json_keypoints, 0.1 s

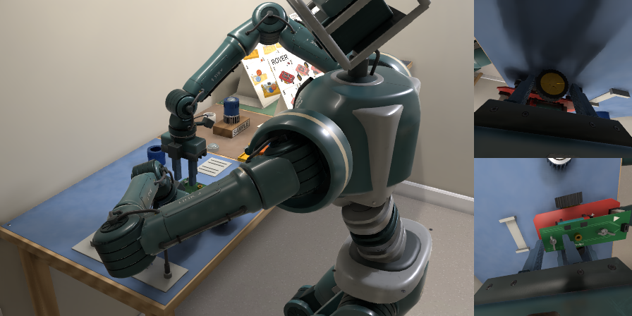R 444 36 100, 1 -1 -100, -100 0 -1, 37. L 400 103 34, 0 -54 -84, 100 0 -1, 70. Base. Camera -257 911 745, 47 -75 -47, -85 -52 0
{"right": {"points": [442.1, 37.1, 220.4, 472.5, 36.2, 100.9, 415.1, 36.4, 100.0]}, "left": {"points": [400.7, 168.4, 134.1, 445.1, 103.2, 33.2, 355.3, 102.9, 33.8]}, "base": [0.0, 0.0, 0.000]}

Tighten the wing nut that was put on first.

{"right": {"points": [442.7, 37.2, 219.5, 471.1, 45.3, 99.7, 416.6, 27.3, 99.3]}, "base": [-0.1, -0.1, 0.000]}
